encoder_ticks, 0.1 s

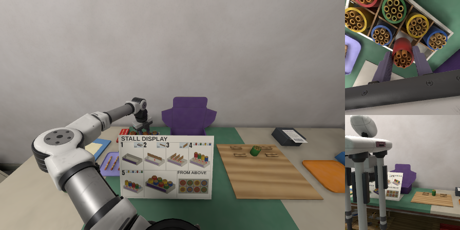R joints -60 105 103 86 74 78 111, 785 179 949, -1 0 -100, 72 -70 0, 39. Torso joints 674. Base. Camera 258 0 1482, 81 0 -58, 0 -100 0
1369,3238,3225,3024,2887,2939,3316,39,674,0,0,2048

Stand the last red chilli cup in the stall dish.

1373,3217,3243,3026,2907,2918,3311,35,674,0,0,2048
